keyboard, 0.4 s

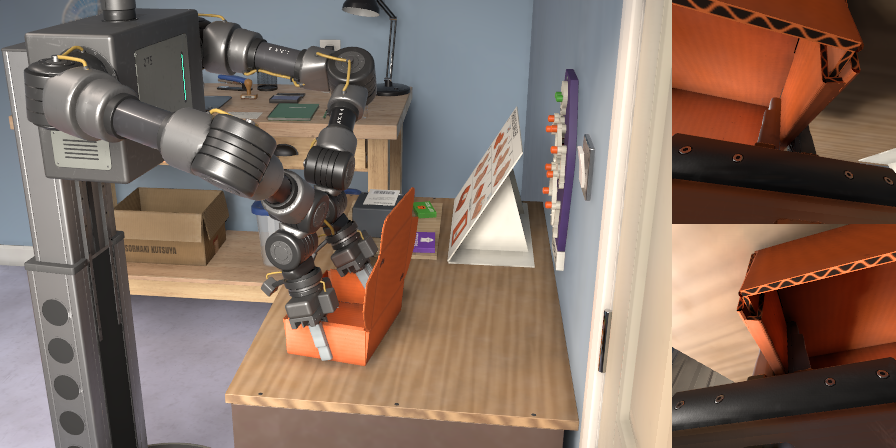R -30 767 1357, 28 96 -10, 34 0 94, 9. L 70 753 1560, 49 86 -17, 34 0 94, 9. Base. Camera 785, -1 36 93, 100 2 0

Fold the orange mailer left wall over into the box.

R> x2 L> f8 x3
